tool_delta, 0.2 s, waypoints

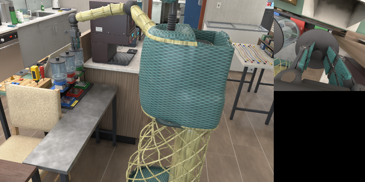R -501 567 1863, 0 100 2, 19 -2 98, 38. Base. Camera 952, 2 46 89, 100 -4 0

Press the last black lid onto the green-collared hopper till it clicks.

R500500502500500500501 B500500500
